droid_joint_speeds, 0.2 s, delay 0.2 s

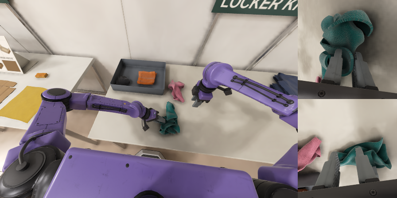R joints 92 60 92 120 -50 -113 7, 432 -209 1011, 0 0 -100, -100 0 0, 31. L joints 74 41 70 117 -95 -23 77, 360 -46 858, 0 -77 -64, 0 64 -77, 22. Torso joints 782. Base. Head 7 57. Camera 119 8 1484, 54 7 -84, 12 -99 0

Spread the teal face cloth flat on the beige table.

[0.00, 0.00, 0.00, 0.00, 0.00, 0.00, 0.00, 0.67, 0.01, 0.00, 0.00, 0.00, 0.01, 0.00, -0.01, 0.77, 0.000, 0.000, 0.000, 0.00, 0.00, 0.00]
